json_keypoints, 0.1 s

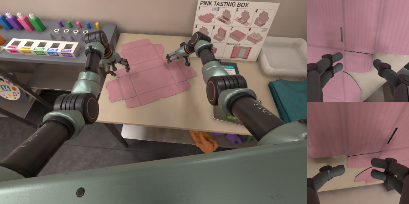R 756 -215 22, 44 35 -82, -35 91 21, 45, tips 0 -31 130, 12 30 130, -12 30 130. L 679 107 39, 12 -22 -97, -20 95 -24, 60, tips 0 39 146, 12 -38 147, -12 -37 146. Base. Camera 121 -9 644, 48 -6 -87, -13 -99 0
{"right": {"points": [702.8, -257.4, 121.1, 767.2, -244.5, 15.6, 744.6, -185.3, 28.9], "thumb": [0.0, -31.5, 129.7], "index": [11.5, 30.3, 130.3], "middle": [-11.5, 30.3, 130.3]}, "left": {"points": [664.3, 133.4, 154.9, 670.4, 144.7, 29.1, 686.6, 69.3, 48.3], "thumb": [0.0, 39.1, 145.5], "index": [11.5, -37.6, 146.5], "middle": [-11.5, -37.4, 146.4]}, "base": [0.0, 0.0, 0.000]}

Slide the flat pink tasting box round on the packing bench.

{"right": {"points": [702.6, -257.6, 105.3, 767.3, -244.9, 0.0, 744.7, -185.8, 13.1], "thumb": [0.0, -31.2, 129.3], "index": [11.5, 30.1, 130.5], "middle": [-11.5, 30.1, 130.5]}, "left": {"points": [663.4, 133.4, 139.6, 669.8, 144.8, 13.8, 686.1, 69.0, 33.1], "thumb": [0.0, 39.3, 145.5], "index": [11.5, -37.7, 146.5], "middle": [-11.5, -37.7, 146.5]}, "base": [0.0, 0.1, 0.000]}
